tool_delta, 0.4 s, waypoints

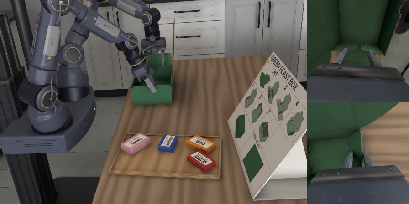R -50 627 1391, 40 91 3, -5 5 -100, 30. L -40 611 1616, 2 100 0, -100 2 7, 62. Base. Camera 699, -4 45 89, 100 8 0

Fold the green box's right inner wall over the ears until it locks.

R489508524494503500482 L499501507499500500501 B500500500
